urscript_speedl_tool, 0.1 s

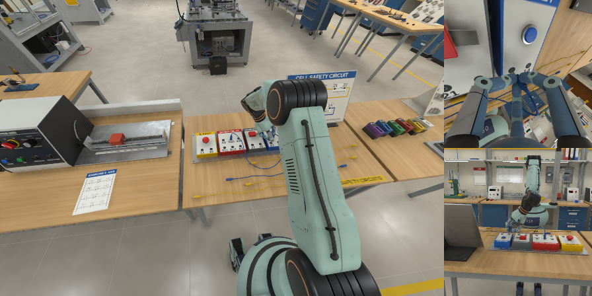R 272 632 522, 55 82 -17, 78 -58 -25, 7, tips 0 -11 144, 11 4 144, -12 4 144. Base. Camera 715, 0 81 58, 100 0 0

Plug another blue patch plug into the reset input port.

speedl(in_tool([0.000, -0.009, 0.018, 0.00, 0.00, 0.00]), a=5)
rq_move(255)
set_thumb([0.000, 0.000, 0.000])
set_index([0.000, 0.000, 0.000])
set_middle([0.000, 0.000, 0.000])
set_base([0.000, 0.000, 0.00])
